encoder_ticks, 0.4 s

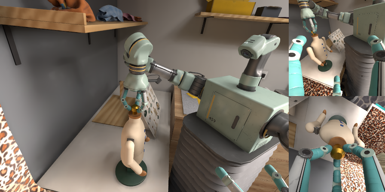R joints 109 38 -76 104 -124 143 150, 436 -181 405, 0 0 -100, 69 72 0, 29, tips 0 -21 146, 20 12 146, -19 11 146. L joints 36 56 -12 107 -61 102 -155, 353 215 405, -28 -96 -7, -90 23 37, 142, tips 0 82 147, 71 -41 147, -71 -41 147. Torso joints 324. Base. Camera 670 281 731, -45 -76 -47, -88 47 8
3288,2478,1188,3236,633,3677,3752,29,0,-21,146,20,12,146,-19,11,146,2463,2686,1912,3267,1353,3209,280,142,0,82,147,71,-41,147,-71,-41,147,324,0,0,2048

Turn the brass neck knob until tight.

3298,2479,1176,3232,647,3664,3683,35,0,-25,146,24,14,147,-23,13,147,2463,2686,1912,3267,1353,3209,280,142,0,82,147,71,-41,147,-71,-41,147,324,0,0,2048
